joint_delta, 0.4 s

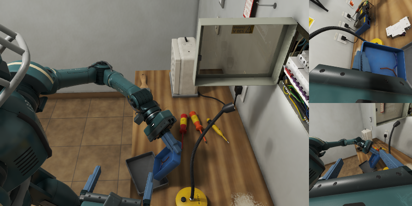R joints 36 28 11 120 -73 89 -21, 393 -158 310, 18 97 -16, 98 -18 0, 110. L joints 60 45 -62 110 -110 34 -65, 535 36 152, 51 -77 -38, -51 9 -86, 2. Torso joints 388. Camera 457 -506 828, 2 75 -66, 100 -3 -1

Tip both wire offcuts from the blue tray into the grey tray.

R499500501501500500499500 L420555508580407356435498
